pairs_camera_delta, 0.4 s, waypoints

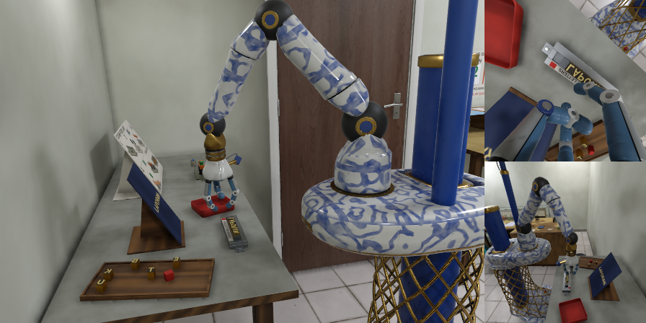R -67 130 1136, 7 94 34, 30 31 -90, 35, tips 0 28 103, 21 12 147, -20 13 147. Base. Camera 523, -5 -96 -27

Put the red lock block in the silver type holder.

position x=-70 y=+6 z=-152 rotation rx=-4.4 ry=-9.6 rz=-2.3 grip=+1 thumb thumb_x=+0 thumb_y=+0 thumb_z=-1 index index_x=+0 index_y=+0 index_z=+0 middle middle_x=+0 middle_y=+0 middle_z=+0
